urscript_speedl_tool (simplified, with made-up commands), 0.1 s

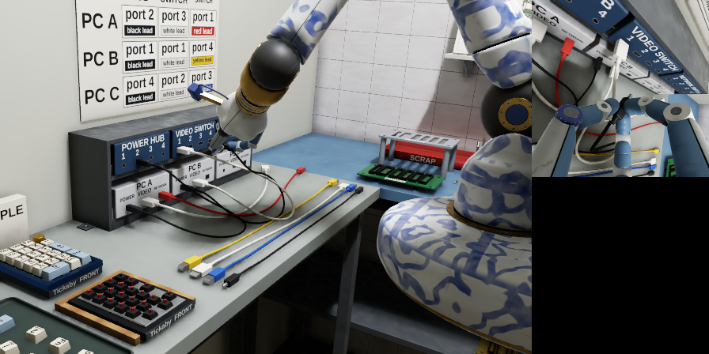R -64 239 976, -33 66 67, 62 -39 69, 9, tips 0 -10 146, 12 7 142, -9 9 146. Base. Camera 383, 2 29 96, 100 -6 0

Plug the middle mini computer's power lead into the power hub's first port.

speedl(in_tool([0.076, -0.247, -0.031, 0.53, 0.06, -0.45]), a=5)
rq_move(254)
set_thumb([0.000, 0.000, 0.000])
set_index([0.000, 0.000, 0.000])
set_middle([0.000, 0.000, 0.000])
set_base([0.000, 0.000, 0.00])
